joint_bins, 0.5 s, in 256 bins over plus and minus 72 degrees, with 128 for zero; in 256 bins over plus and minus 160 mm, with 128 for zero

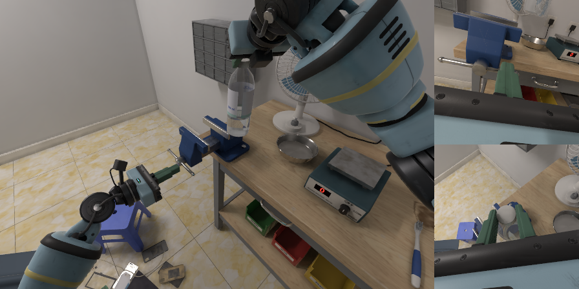R joints 115 10 -52 84 -139 90 40, 675 -22 362, 76 21 -61, 27 -96 1, 30. L joints 37 23 -9 107 -101 37 -49, 578 160 78, 70 -71 -6, -71 -71 0, 0. Torso joints 381. Camera 208 6 493, 76 6 -64, 7 -100 0

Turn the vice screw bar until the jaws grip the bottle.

146 98 102 80 124 116 153 0 128 128 128 128 128 128 128 0 129
